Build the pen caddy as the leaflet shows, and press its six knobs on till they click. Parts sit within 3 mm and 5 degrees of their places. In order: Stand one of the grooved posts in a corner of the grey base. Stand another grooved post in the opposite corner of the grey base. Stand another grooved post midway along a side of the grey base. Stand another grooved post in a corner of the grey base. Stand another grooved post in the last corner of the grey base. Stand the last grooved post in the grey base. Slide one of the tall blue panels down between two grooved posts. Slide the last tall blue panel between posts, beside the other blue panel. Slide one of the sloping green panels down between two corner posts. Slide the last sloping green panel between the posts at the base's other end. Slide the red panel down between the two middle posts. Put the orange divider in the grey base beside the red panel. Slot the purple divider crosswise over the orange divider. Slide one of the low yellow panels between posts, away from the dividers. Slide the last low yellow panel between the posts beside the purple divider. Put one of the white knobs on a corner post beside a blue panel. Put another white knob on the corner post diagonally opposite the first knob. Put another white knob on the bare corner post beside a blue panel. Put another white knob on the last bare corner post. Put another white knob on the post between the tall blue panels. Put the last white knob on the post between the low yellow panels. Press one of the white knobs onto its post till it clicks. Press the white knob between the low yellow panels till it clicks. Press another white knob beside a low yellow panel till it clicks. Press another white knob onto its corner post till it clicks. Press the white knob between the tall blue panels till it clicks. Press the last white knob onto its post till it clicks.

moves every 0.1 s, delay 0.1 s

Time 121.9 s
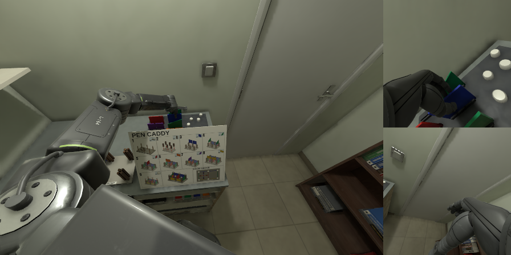C549 R609530313500600500539500592081t513490603i518589604m503590605r489590602l476588586e610502218 L476648407500600501508501400021t513477604i518444606m503445605r489444602l477442592e439567329 E523549

hold
hold
hold
L499498498
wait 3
Lt500497500i499505500m500503500r500502500l500503500
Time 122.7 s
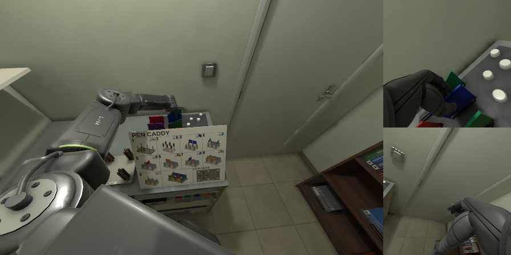C549 R609530313500600500539500592081t513490603i518589604m503590605r489590602l476588586e610502218 L476648407500600501508501400021t513477604i518444606m503445605r489444602l477442592e439567329 E523549

L499500499t500495500i499507500m500505500r500505500l500505500
Lt500495500i500507499
Lt500495500i500507499m500505500r500505500l500505500
L500500498t500496500i500507500m500505500r500505500l500505500
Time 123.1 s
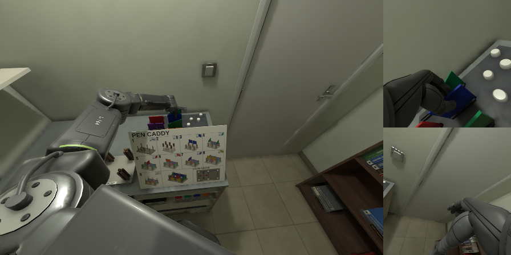C549 R609530313500600500539500592081t513490603i518589604m503590605r489590602l476588586e610502218 L475648407500600502508501400011t513473605i518451605m503449605r489449602l477447592e439567329 E523549

Lt500496500i500505500m500505500r500505500l500505500
Lt500496500i500505500m500505500r500505500l500505500
Lt500495500m500505500r500505500l500505500
Lt501489496i499508497m501502498r500507500l500507500
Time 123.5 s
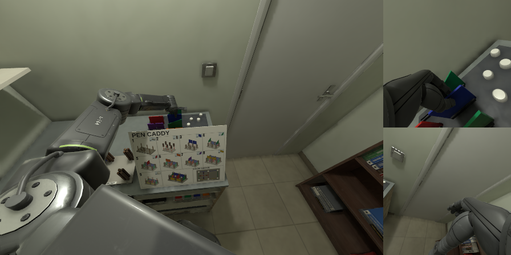C549 R609530313500600500539500592081t513490603i518589604m503590605r489590602l476588586e610502218 L476649407500600502508501400002t513470605i518455606m503455606r489454602l477453592e439567329 E523549

Lt502478490i499514494m501504497
Lt504469482i498518490m501507495r501505498
Li497517491m500506497r501506497l501502499
Lt503469483i494517492m500506498
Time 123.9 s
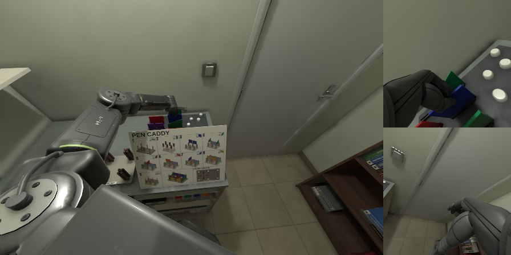C549 R609530313500600500539500592081t513490603i518589604m503590605r489590602l476588586e610502218 L476649407500600501507501400000t514468604i521458605m504457604r489457603l477458592e439567329 E523549

Lr501506497l501502499
Li497518491
L499499499500499500500r502507497
hold
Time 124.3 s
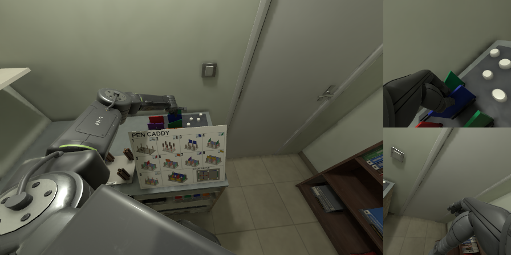C549 R609530313500600500539500592081t513490603i518589604m503590605r489590602l476588586e610502218 L476649407500600502507501400000t513468604i518458606m503457605r489458603l476458592e439567329 E523549

L499498498
L499496498
L499488498e499492501
L500477498e495486501
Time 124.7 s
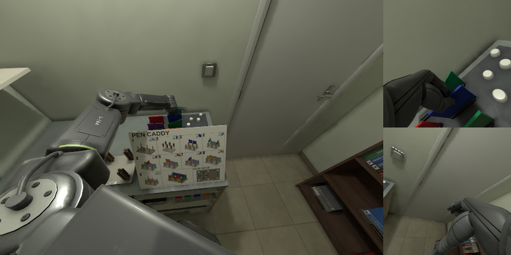C549 R609530313500600500539500592081t513490603i518589604m503590605r489590602l476588586e610502218 L475648407500600501508501400000t513468604i518458605m503457605r489458603l476458592e439567329 E523549

L499461498e490475501
L497450495
L489449487500501500500i497520490m501504498
L479456477
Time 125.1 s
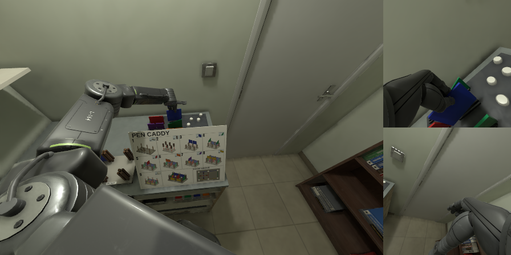C549 R609530313500600500539500592081t513490603i518589604m503590605r489590602l476588586e610502218 L475636407500600502508502400000t514467604i518456606m503458604r489460602l478460591e435560329 E523549

L467467465501502500500
L459476456501502500500
L454482450501503500500
L452485448501503500500e440495457
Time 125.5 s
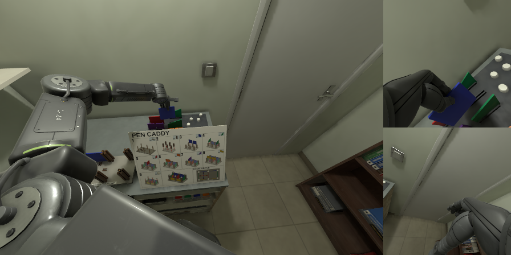C549 R609530313500600500539500592081t513490603i518589604m503590605r489590602l476588586e610502218 L465625396500600503506503400000t514467604i518456606m504457604r489460602l478460591e419553323 E523549

L452486447501503500500e442499451
L452486447501503500500e445503446
L453487447501503500500
L452486447501503500500
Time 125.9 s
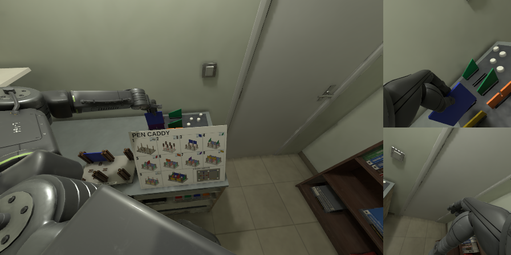C549 R609530313500600500539500592081t513490603i518589604m503590605r489590602l476588586e610503218 L449621380500600505502505400000t514467604i518456606m504457604r489460602l478460591e399552308 E523549

L452486447501503500500
L452486447502503500500e465521423
L452486447502503500500e473523420
L452486448501503500500t502471484i497522489r501505497
